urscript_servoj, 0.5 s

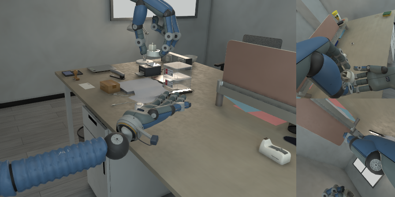R joints 56 -12 134 45 150 34 -113, 833 337 352, 17 52 84, 26 80 -54, 45, tips 92 165 119, 46 229 155, 8 245 163, -30 231 156. L joints 149 -17 -37 85 -121 50 132, 776 363 444, 0 -1 -100, -100 3 -1, 46, tips 27 -39 198, 42 -110 200, 11 -111 199, -19 -69 90. Torso joints 180. Camera 968 -557 625, -21 91 -37, 97 23 2
servoj([0.9741, -0.2171, 2.3428, 0.7856, 2.6253, 0.6018, -1.9775]) # right
rq_move(180) # right
set_thumb([0.092, 0.165, 0.119]) # right
set_index([0.046, 0.229, 0.155]) # right
set_middle([0.008, 0.245, 0.163]) # right
set_ring([-0.030, 0.231, 0.156]) # right
servoj([2.5968, -0.2924, -0.6379, 1.4864, -2.1086, 0.8716, 2.3032]) # left
rq_move(179) # left
set_thumb([0.027, -0.039, 0.198]) # left
set_index([0.042, -0.110, 0.200]) # left
set_middle([0.011, -0.111, 0.199]) # left
set_ring([-0.019, -0.069, 0.090]) # left
set_torso([0.180])

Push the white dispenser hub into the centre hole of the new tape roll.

servoj([0.9780, -0.2117, 2.3336, 0.7918, 2.6216, 0.5944, -1.9647]) # right
set_ring([-0.030, 0.231, 0.155]) # right
servoj([2.5583, -0.1969, -0.5014, 1.5150, -2.0958, 0.7467, 2.0569]) # left
rq_move(203) # left
set_thumb([0.027, -0.047, 0.197]) # left
set_index([0.041, -0.107, 0.199]) # left
set_middle([0.011, -0.106, 0.198]) # left
set_ring([-0.019, -0.068, 0.090]) # left
set_torso([0.179])
